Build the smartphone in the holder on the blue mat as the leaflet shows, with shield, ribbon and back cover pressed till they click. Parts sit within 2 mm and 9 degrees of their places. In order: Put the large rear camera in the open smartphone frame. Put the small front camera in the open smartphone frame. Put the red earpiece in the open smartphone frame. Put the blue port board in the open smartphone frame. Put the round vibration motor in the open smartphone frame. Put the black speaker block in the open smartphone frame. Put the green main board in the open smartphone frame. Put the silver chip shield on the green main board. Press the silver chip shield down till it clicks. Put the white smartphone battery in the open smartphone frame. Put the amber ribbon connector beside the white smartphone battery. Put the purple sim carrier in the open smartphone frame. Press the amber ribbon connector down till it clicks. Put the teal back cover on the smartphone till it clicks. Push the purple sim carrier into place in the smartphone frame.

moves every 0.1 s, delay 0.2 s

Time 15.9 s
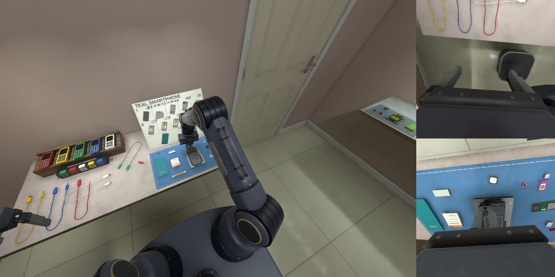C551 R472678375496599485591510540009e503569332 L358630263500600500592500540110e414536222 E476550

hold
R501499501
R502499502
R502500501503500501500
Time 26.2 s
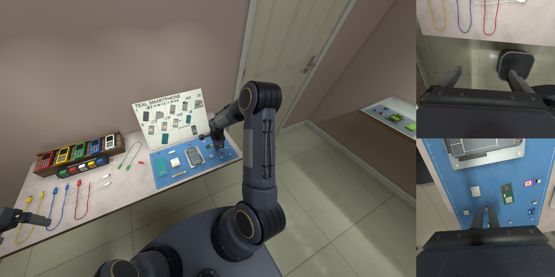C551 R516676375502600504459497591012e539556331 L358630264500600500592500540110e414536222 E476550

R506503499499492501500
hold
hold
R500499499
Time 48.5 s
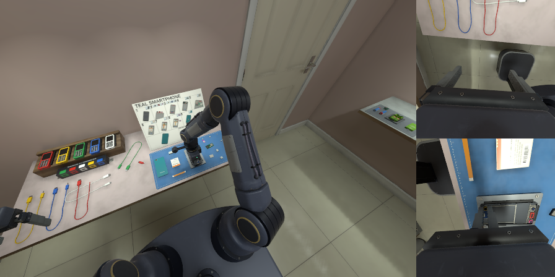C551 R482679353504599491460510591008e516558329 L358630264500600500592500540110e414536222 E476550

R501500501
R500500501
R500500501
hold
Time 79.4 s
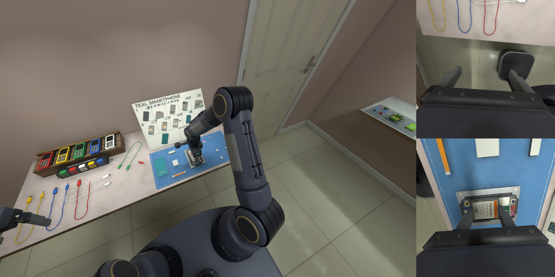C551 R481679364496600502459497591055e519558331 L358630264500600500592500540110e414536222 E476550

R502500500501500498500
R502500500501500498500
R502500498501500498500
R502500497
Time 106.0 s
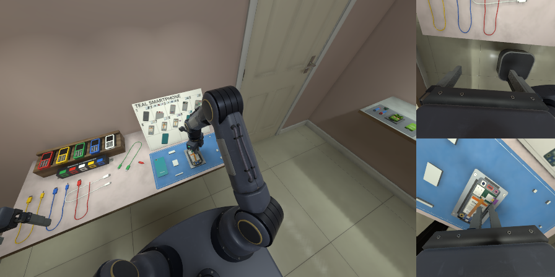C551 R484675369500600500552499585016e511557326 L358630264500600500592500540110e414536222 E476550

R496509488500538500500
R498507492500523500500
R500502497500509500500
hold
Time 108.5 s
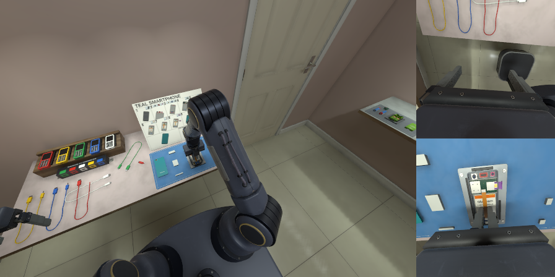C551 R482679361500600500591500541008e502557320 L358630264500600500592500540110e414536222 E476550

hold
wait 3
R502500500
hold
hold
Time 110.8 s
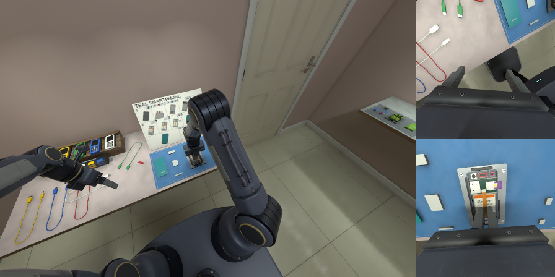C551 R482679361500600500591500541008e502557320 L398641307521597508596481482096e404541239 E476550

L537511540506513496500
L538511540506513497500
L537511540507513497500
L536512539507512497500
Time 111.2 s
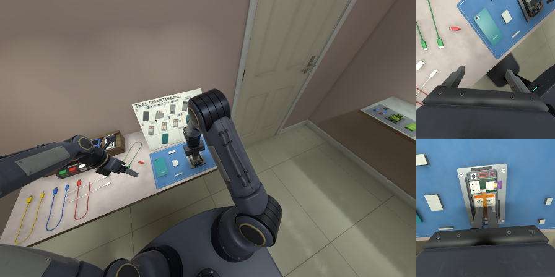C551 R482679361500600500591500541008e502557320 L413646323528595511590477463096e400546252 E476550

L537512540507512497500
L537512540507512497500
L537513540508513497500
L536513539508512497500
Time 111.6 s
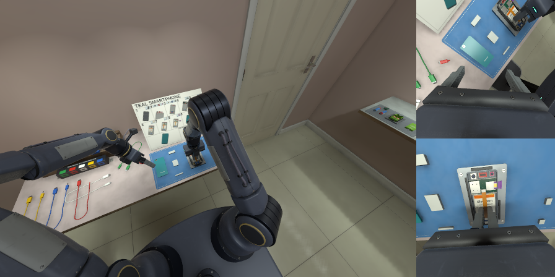C551 R482679361500600500591500541008e502556320 L428651340535593513581478445096e399554267 E476550

L536513538508512497500
L537514539508512497500
L536515538509512497500
L535516538509512498500
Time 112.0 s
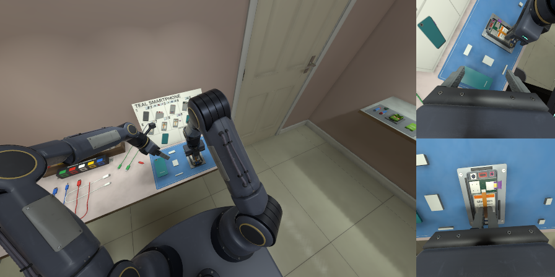C551 R482679361500600500591500541008e502556320 L443657356541590516568481429096e401564281 E476550

L533516536509511498500
L531516533509511498500
L528517530508510498500
L524516526507509498500
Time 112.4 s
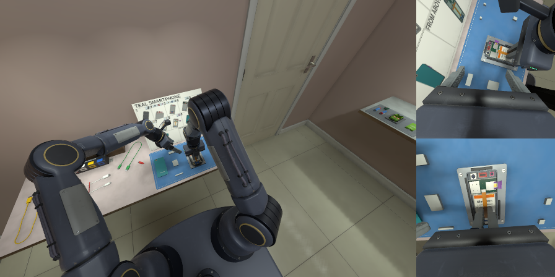C551 R482679361500600500591500541008e502556320 L457663372548586518554488417096e407577295 E476550

L519515521507507498500
L514516515505505499500
L509516509503502500500
L505510504
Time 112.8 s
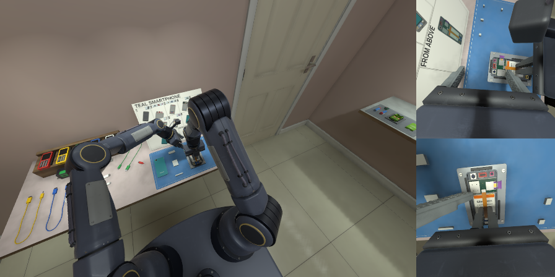C551 R482679361500600500591500541008e502556320 L468671383553582520542495410096e412591303 E476550

L501504501
hold
hold
hold
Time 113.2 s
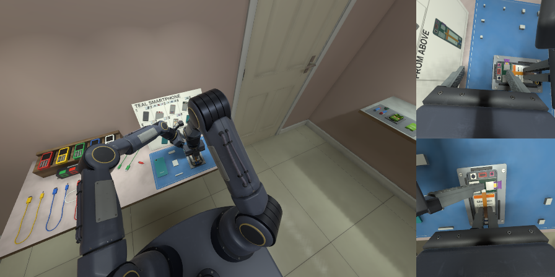C551 R482679361500600500591500541008e502556320 L470675386553582521541497409096e415595306 E476550

hold
hold
L500498498
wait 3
L500504500
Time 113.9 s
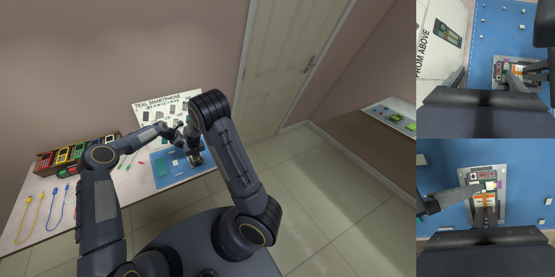C551 R482679361500600500591500541008e502556320 L470675386553582521541497409096e415595305 E476550

L499508500
L499508499
L500505499
L501505499
L501506500
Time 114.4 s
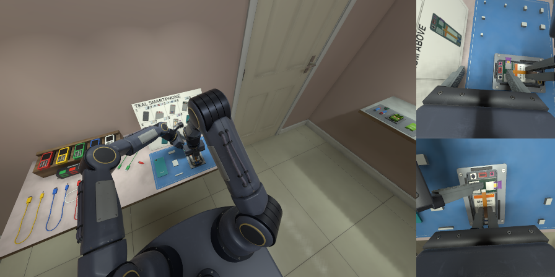C551 R482679361500600500591500541008e502556320 L470678386553582521541497409096e415597306 E476550

L502509500
L503513500
L503516500
L504518500
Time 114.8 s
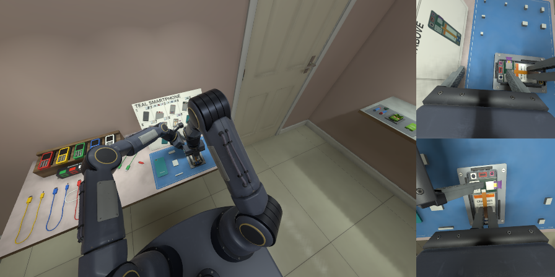C551 R482679361500600500591500541008e502557320 L470679386554582521541496409096e415598307 E476550

L504518500
hold
hold
R501499500500500500505
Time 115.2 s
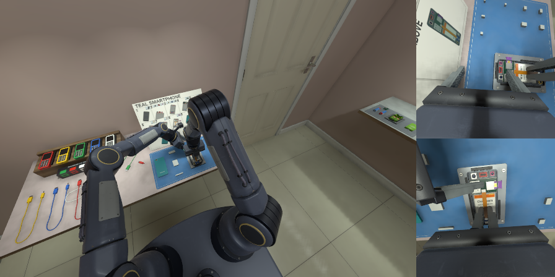C551 R482679362500600500591500541008e502557321 L470679387556581519540494409096e415600308 E476550

hold
hold
hold
hold
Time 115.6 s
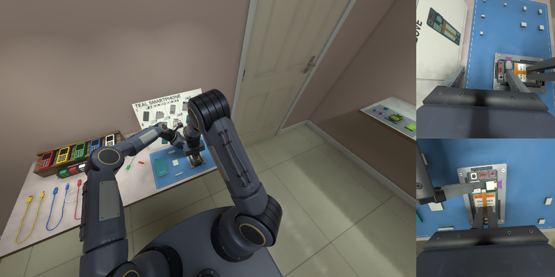C551 R482679362500600500591499541008e502557321 L470679387556581518540493409096e415601308 E476550

hold
R500499500
R500497500
R500496501
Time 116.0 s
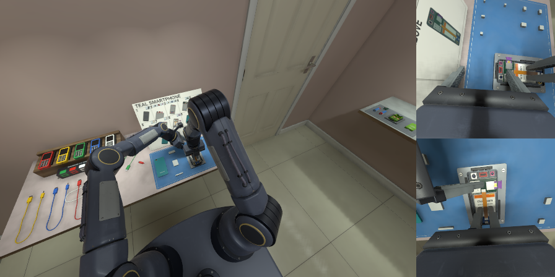C551 R482679362500600500591499541013e502557321 L470679387556581518540493409096e416601308 E476550

R500497502
R500498503
hold
hold
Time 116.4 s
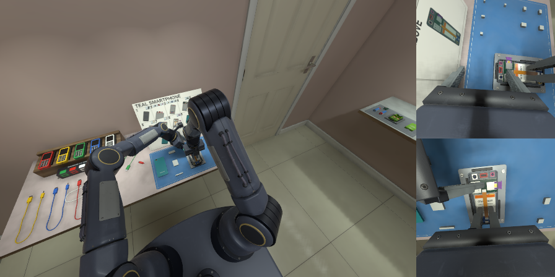C551 R482678362500600501591499541013e502556320 L470679387556581518540493409096e415601308 E476550

hold
R500500500500500501487
hold
hold
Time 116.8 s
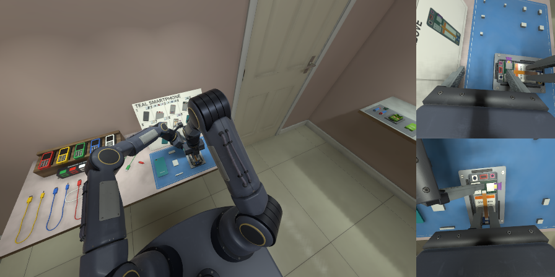C551 R482678363500600500591499541013e502556321 L470679387556581518540493409096e415601308 E476550

hold
L503517500
hold
R501500500
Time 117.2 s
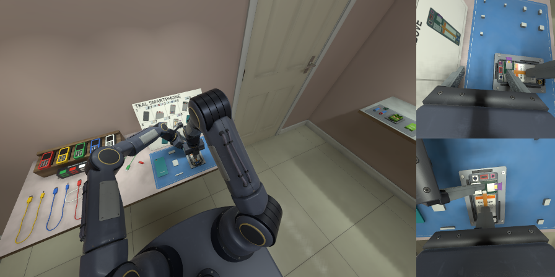C551 R482678363500600500591500541000e502556321 L470679387556581518540493409096e416601308 E476550

R501501500
R501503500
R501503500
R501504500
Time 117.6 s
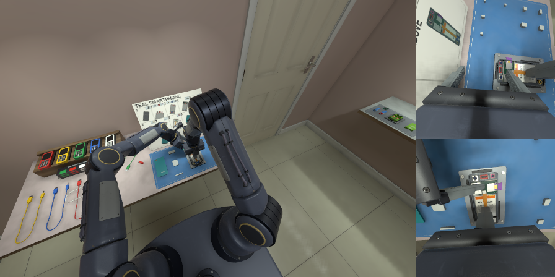C551 R482678363500600500591500541000e502556321 L470679387556581518540493409096e416601308 E476550

R501507500
R501510500
R501513500
R501514500
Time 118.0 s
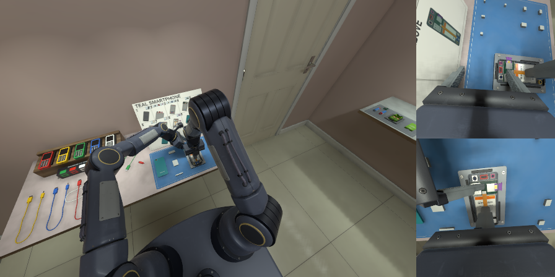C551 R482679363500600501591500540000e502557322 L470679387556581519540493409096e415601308 E476550

hold
R501514500
hold
hold
R501509500
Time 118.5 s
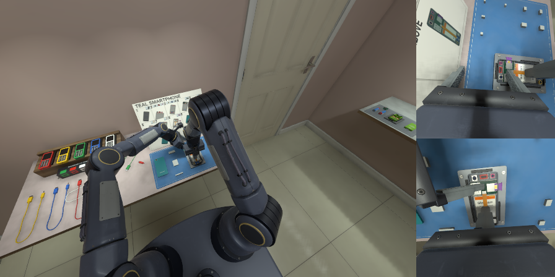C550 R482680363500600501591500540000e502558323 L470679388556581519541494409096e415601309 E476550

R501504500
R501501500
R501498500e497499497
R501496500
R501495500
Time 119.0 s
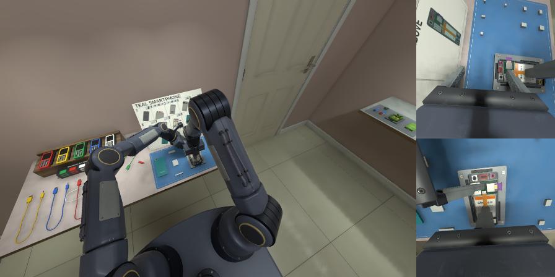C551 R482679363500600500591500540000e502557322 L470679387556581518540493409096e415601308 E476550

R501496500500501500500
hold
R500500500500500500500
R501500500
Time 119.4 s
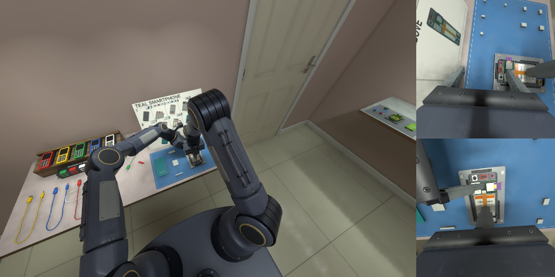C551 R482678363500600500592500540000e502556320 L470679387556581518540493409096e415601308 E476550

hold
L502513500
L501508499
L500503499
L499498498
L499494498
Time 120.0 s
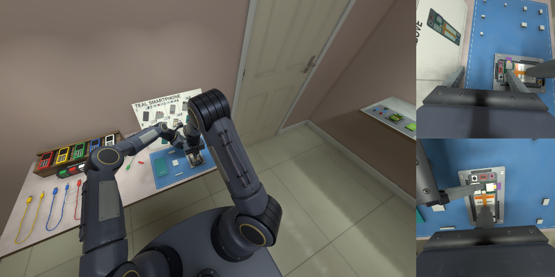C551 R482678362500600500592500540000e502556320 L470679387555581519540494409096e415600307 E476550

L499489498
L497483496501498501500
L492478491499495500500
L484477482497491499500
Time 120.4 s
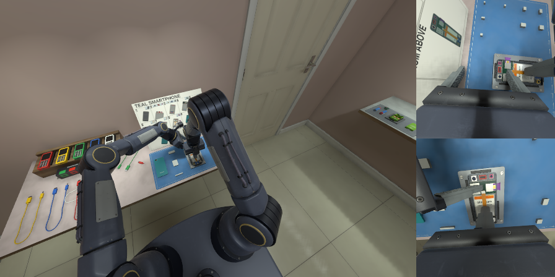C551 R482678362500600500592500540000e502556319 L469676386553582521541497409096e415596306 E476550

L477477474496488499500
L471478467495486499500
L467478462494485499500
L464479459493485499500
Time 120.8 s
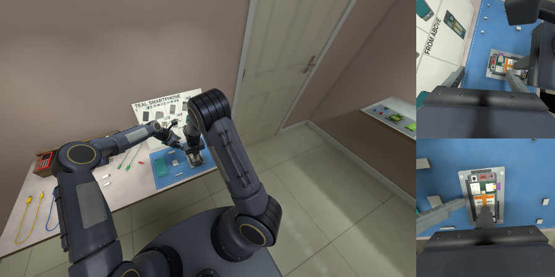C551 R482678362500600500592500540000e502556319 L462667378551582525553493416096e409585299 E476550

R500500499500500500520 L462481457493485499500
R502498503500488500500 L461481456493484499500
R505496507500471500500 L461483456493484500500
R508496511500459500500 L460483455493485501500
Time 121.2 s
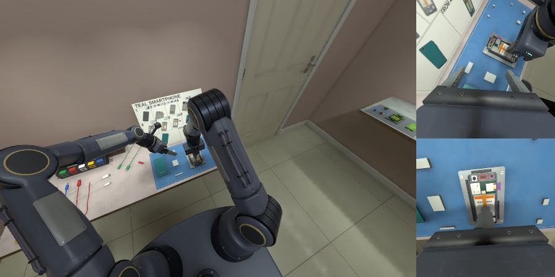C551 R482678362500600500591500541000e502556319 L447658361546584528570485431096e400569284 E476550

R509498513500456500500 L460484455493486501500
R510499514500455500500 L460485454492485501500
R510499515501454500500 L459485454492485501500
R510500513500455500500 L461485455493486501500
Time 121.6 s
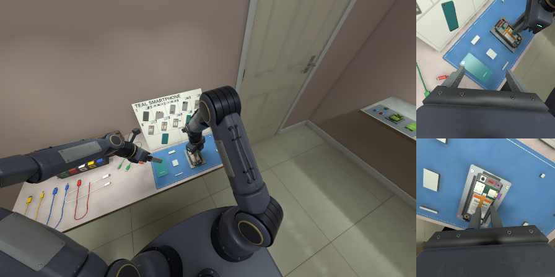C551 R485676367500600500554500584020e509556324 L430652343539587530584480450096e396555265 E476550

R509501514500456500500 L460486455492486502500
R509504514500457500500 L460486454492486502500
R508506512500459500500 L460487454492486503500
R507505508500470500500 L459487453492486503500
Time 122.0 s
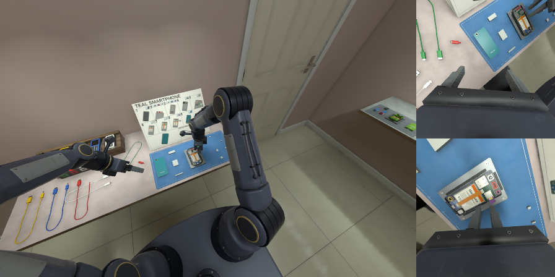C551 R489677373500600500493500600020e519559331 L413646325531591528593477471096e398546247 E476550

L460487454492486503500
L459487453492486503500
L459487453492487504500
L458487453491486505500
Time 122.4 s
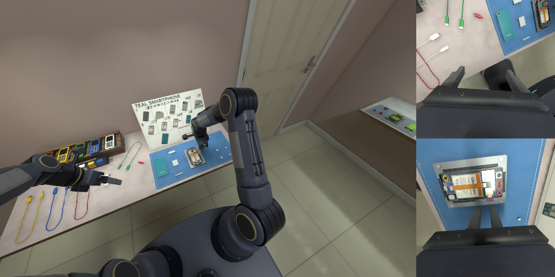C551 R491678376500600500460500592020e524562335 L396640306522595523598479493096e405540233 E476550

L459488453491486505500
L459488453491486505500
L461488454491487505500
L462489456491487505500
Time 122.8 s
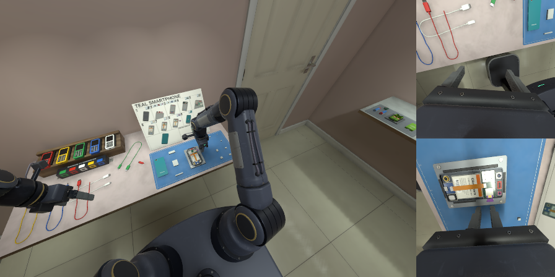C551 R491678376500600500461500592020e524562335 L379635286512598515598485515096e411537225 E476550

L466490460491487505500
L472492466492489505500
L477493472494492505500
L485495482496495503500
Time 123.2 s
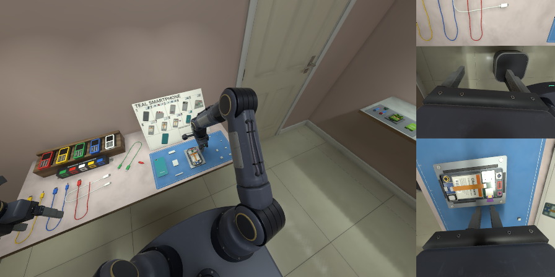C551 R491678376500600500461500592020e524562335 L363631269504600504594495534096e414536222 E476550

L494497492
L500499498
hold
hold
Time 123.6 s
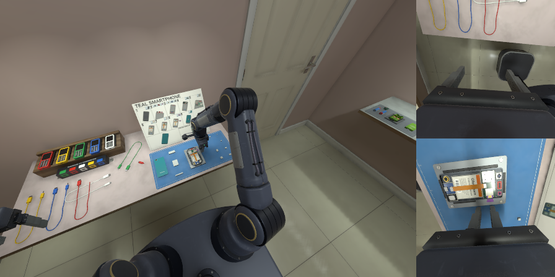C551 R491678376500600500461500592020e524562335 L358629263500600500592500540096e414536221 E476550

hold
hold
L502500500
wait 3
R500503499500499501500
R500505499
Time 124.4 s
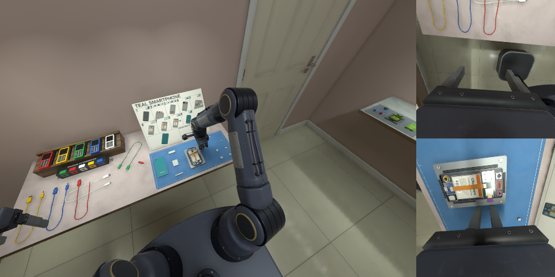C551 R491678376500600500461500592020e524562335 L358630263500600500592500540096e414536221 E476550

R499505499
R498503499
R497501498
R497500498
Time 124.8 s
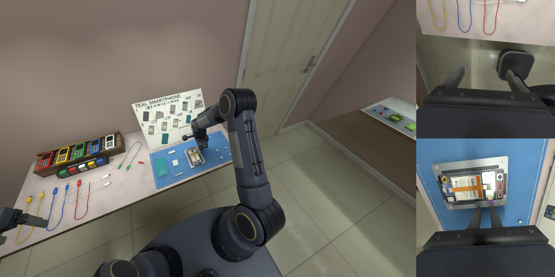C551 R490680376500600500460500592020e523563336 L358630263500600500592500540096e414536221 E476550

R497499497
R497499497
R498499498
R499500499
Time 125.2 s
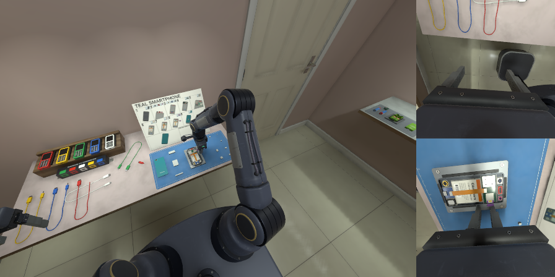C551 R489681375500600500460500592020e522563336 L358630263500600500592500540096e414536221 E476550

R499500499
R499499498
R499499498
hold
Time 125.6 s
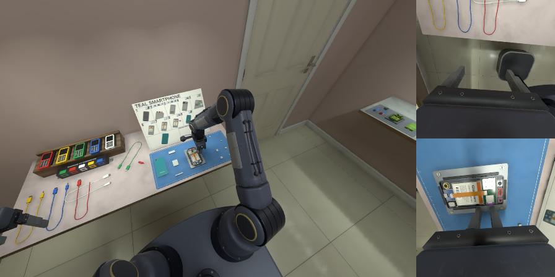C551 R488681375500600500460500592020e522563335 L358630263500600500592500540096e414536221 E476550

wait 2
R502500500
R504499501
R504494501
R500489499500503500500
R486487493500514500500
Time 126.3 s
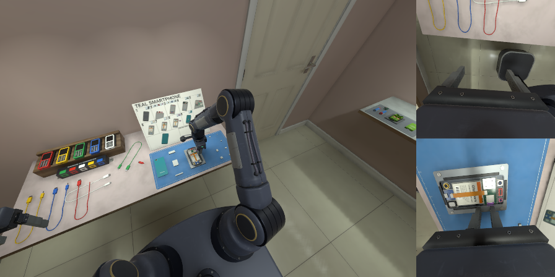C551 R488681375500600500460500592020e522563335 L358630263500600500592500540096e414536221 E476550

R472489486500527500540e472493485
R459492479500536500540
R453495476500539500540
R451497475500540500540
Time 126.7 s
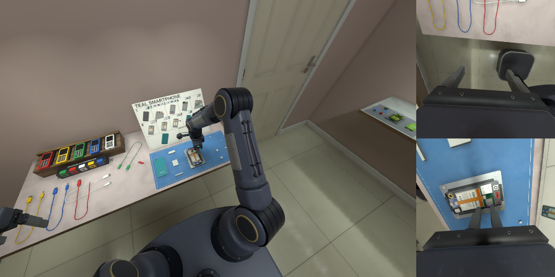C551 R482676373500600500478500598020e517560332 L358630263500600500592500540096e414536221 E476550

R449498475500540500540
R450499475500539500532
R449500475500539500500
R450502475500540500500
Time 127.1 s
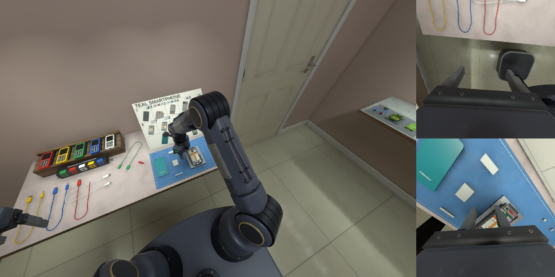C551 R462675363500600500534500594048e500560323 L358630263500600500592500540096e415536221 E476550

R452504476500539500500
R459507479500534501500
R468509483500527501500
R483506491500516501500
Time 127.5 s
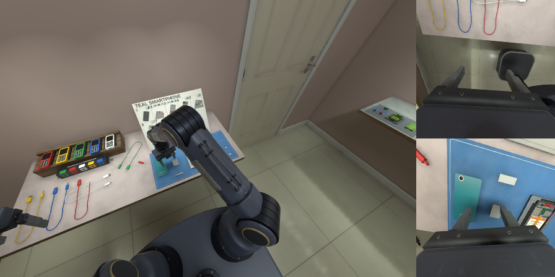C551 R441676353501600500579500562066e484565312 L358630263500600500592500540096e415536222 E476550

hold
R501499500500501500500
hold
hold
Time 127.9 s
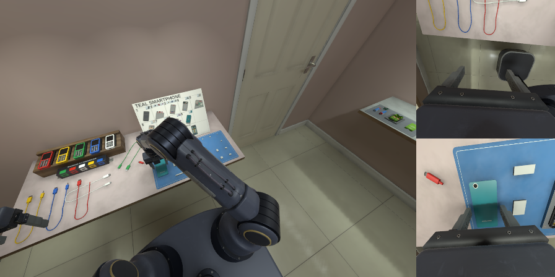C551 R433678349500600500592500540066e477570307 L359630263500600500592500540096e415536222 E476550

R501504500500499501500
R501509500500498501500
R501509500
R500505500
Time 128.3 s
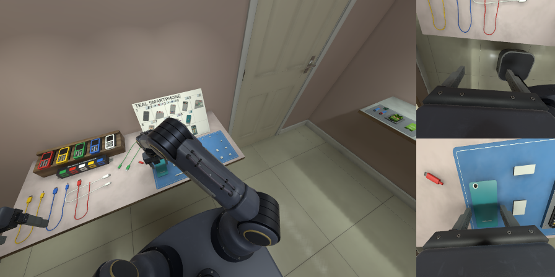C551 R432679349500600500592500540066e477570308 L358630263500600500592500540096e415536222 E476550

hold
hold
R502499499500500500484
hold
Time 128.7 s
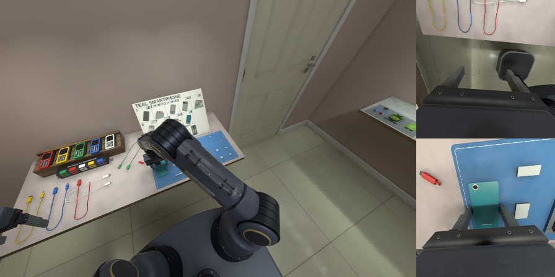C551 R432682349500600500591500541066e476572308 L358630263500600500592500540096e415536222 E476550

hold
hold
hold
hold
hold
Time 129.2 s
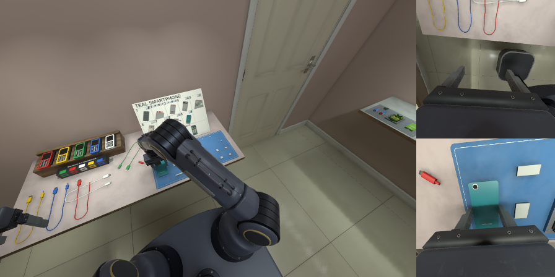C551 R432682349500600500591500541059e476571308 L358630263500600500592500540096e415536222 E476550

hold
R501494500
R503488501
R515484506
R529485513
R542489519
R549492522e523484512
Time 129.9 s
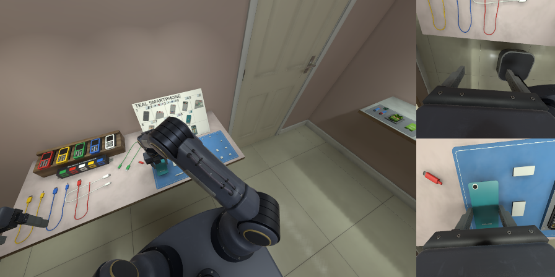C551 R434678350500600500591500541058e478569308 L359630263500600500592500540096e415536222 E476550

R554496524
R553498524
R553501524
R552502524
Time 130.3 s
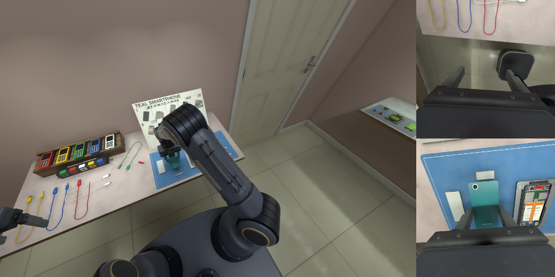C551 R453675358499600500591501541058e488562314 L358630263500600500592500540096e415536222 E476550

R545506520
R537508516
R522506509
hold
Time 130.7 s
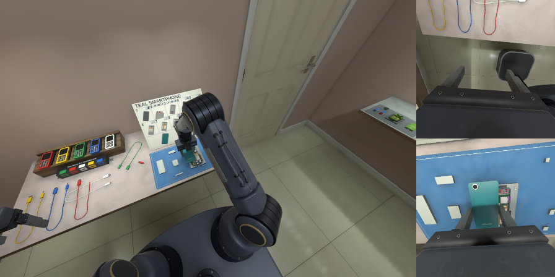C551 R473676368499600500591501541058e499559321 L358630263500600500592500540096e414536221 E476550

hold
R500499499
hold
hold
